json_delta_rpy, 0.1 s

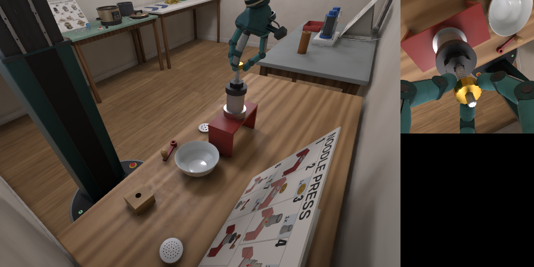R 594 233 286, -25 -16 -95, -79 -53 30, 28, tips 0 -23 152, 19 11 152, -19 11 152. Base. Camera 828 -334 526, -43 64 -64, 85 53 -5

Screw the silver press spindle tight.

{"arm": {"position": {"x": -0.4, "y": 0.0, "z": 0.1}, "rotation": {"roll": 0.0, "pitch": 0.0, "yaw": 1.4}, "grip": 0.20, "index": {"index_x": 1.4, "index_y": 0.7, "index_z": 0.2}, "middle": {"middle_x": -1.4, "middle_y": 0.7, "middle_z": 0.1}}}
